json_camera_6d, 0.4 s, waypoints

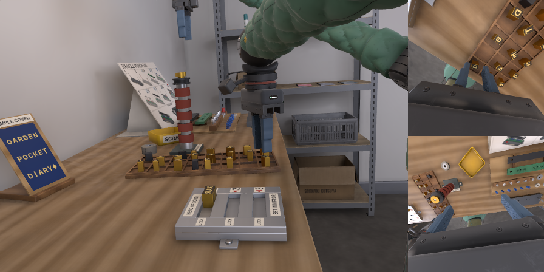R -57 -310 1062, 8 98 20, 10 -21 97, 110. L 126 19 748, 7 98 20, -28 -17 94, 29. Camera 234, -7 -98 -20
{"right": {"position": [-0.057, -0.310, 1.062], "rotation": [-0.992, 0.054, 0.110, 0.097, -0.207, 0.973], "gripper": 0.110}, "left": {"position": [0.126, 0.019, 0.748], "rotation": [-0.958, 0.121, -0.261, -0.280, -0.175, 0.944], "gripper": 0.029}}

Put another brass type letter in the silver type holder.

{"right": {"position": [-0.057, -0.310, 1.062], "rotation": [-0.993, 0.053, 0.110, 0.097, -0.207, 0.973], "gripper": 0.110}, "left": {"position": [0.128, 0.045, 0.751], "rotation": [-0.954, 0.124, -0.272, -0.290, -0.173, 0.941], "gripper": 0.029}}
